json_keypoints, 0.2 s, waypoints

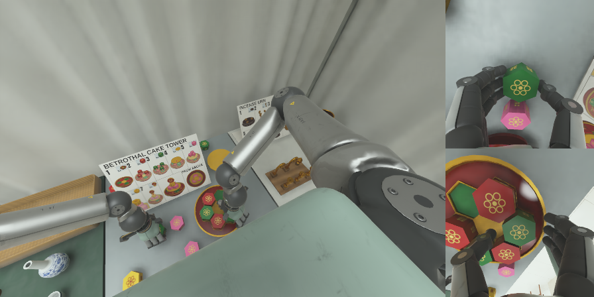R 265 -139 94, 1 0 -100, -86 -50 -1, 82, tips 0 -51 145, 23 49 147, 0 49 147, -23 49 147. L 351 185 32, 0 1 -100, 100 0 0, 53, tips 0 37 145, 23 -30 147, 0 -33 147, -23 -31 147. Base. Camera 123 -32 788, 56 -26 -79, -42 -91 0
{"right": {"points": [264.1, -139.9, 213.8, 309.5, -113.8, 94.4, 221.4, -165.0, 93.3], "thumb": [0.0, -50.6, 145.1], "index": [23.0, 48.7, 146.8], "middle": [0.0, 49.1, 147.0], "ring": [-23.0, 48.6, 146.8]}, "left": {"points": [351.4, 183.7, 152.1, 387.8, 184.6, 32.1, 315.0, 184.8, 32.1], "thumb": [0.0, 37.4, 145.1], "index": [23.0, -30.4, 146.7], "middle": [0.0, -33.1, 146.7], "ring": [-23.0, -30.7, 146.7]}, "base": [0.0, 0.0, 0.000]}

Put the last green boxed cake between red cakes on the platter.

{"right": {"points": [267.9, -140.9, 231.3, 322.8, -110.0, 112.0, 215.4, -171.1, 110.7], "thumb": [0.0, -63.6, 145.1], "index": [23.0, 59.7, 146.8], "middle": [0.0, 61.1, 147.0], "ring": [-23.0, 59.6, 146.8]}, "left": {"points": [351.3, 184.1, 151.5, 379.9, 185.0, 31.5, 322.7, 185.2, 31.5], "thumb": [0.0, 28.9, 143.4], "index": [23.0, -26.9, 145.8], "middle": [0.0, -27.5, 146.1], "ring": [-23.0, -27.1, 145.9]}}
